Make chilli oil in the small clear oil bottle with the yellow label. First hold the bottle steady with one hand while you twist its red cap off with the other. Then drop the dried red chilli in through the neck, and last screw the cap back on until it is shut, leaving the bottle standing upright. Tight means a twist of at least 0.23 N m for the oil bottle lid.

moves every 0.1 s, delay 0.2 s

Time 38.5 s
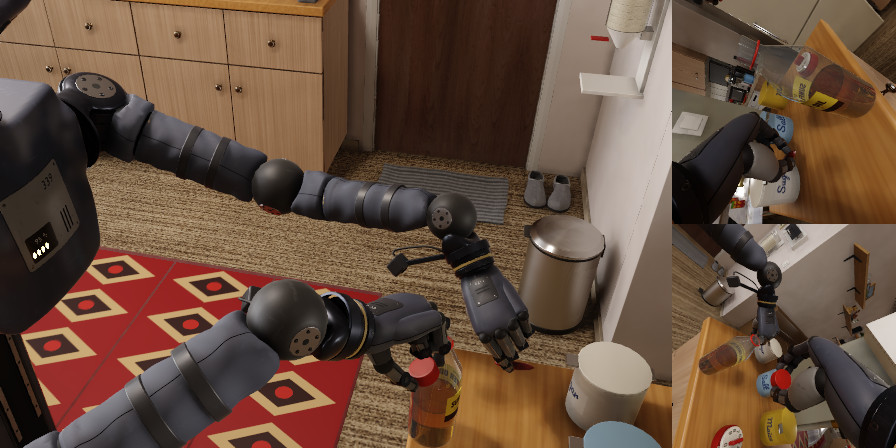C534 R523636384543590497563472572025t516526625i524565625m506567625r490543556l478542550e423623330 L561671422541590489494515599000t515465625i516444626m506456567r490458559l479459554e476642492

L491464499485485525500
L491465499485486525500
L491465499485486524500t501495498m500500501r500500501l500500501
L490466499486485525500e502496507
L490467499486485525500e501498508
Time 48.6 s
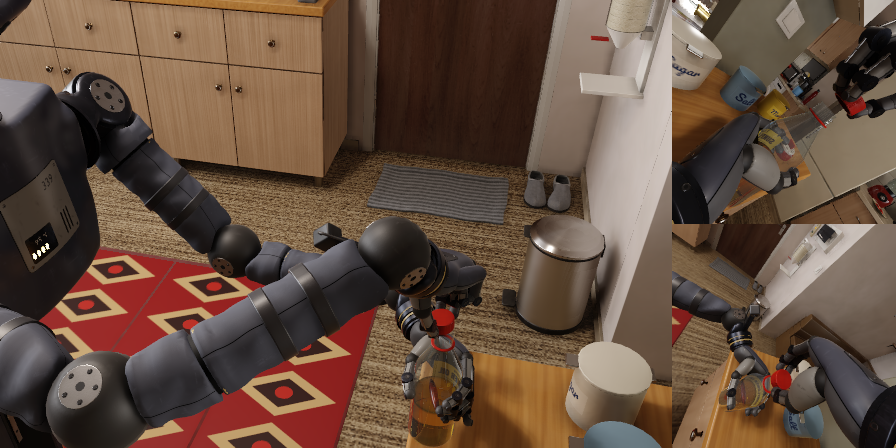C534 R533640410515599503556489582025t515526624i524565625m506567625r490543556l478542550e445617356 L531671403459507409409500542031t516479623i521429624m504436625r488430621l472401605e455672486

Lr500504499
R500501500 Lt502471492
R501504500501500499500
R501507500501499498500t502511498m500494498
R501507500
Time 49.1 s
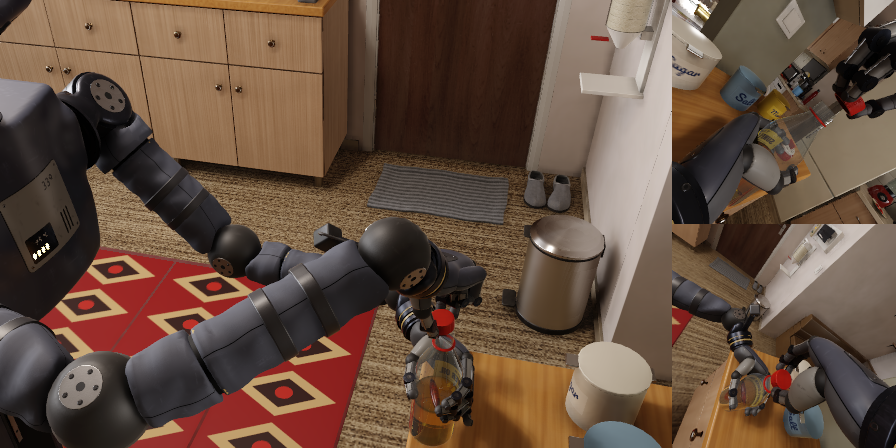C534 R533641410515599503556489582025t515526624i524565625m506567625r490543556l478542550e445617356 L532671403459507409409500541029t516477622i521430624m505437626r487431621l472401605e455672486

R501505500501500499500
R500504500
R500503500 Li499519496m500513495
R501502500500500501500
R503501500
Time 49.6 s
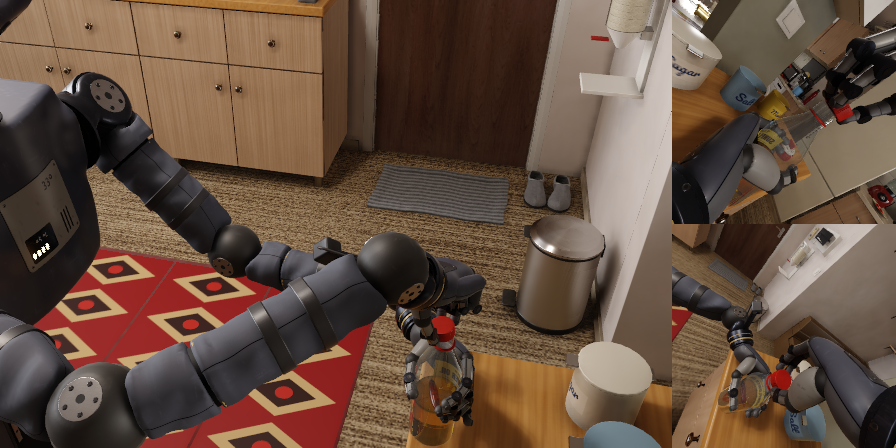C534 R533644410517598505555486582025t516526624i524565625m506566625r490543556l478542550e444619355 L532671403459507409409500542029t516477622i521430624m505437626r487431621l472401605e455672486

R504500501500500501500
R504501501499500502500
R502502500499500505500
R501503500499500507500
R501503500499500507500
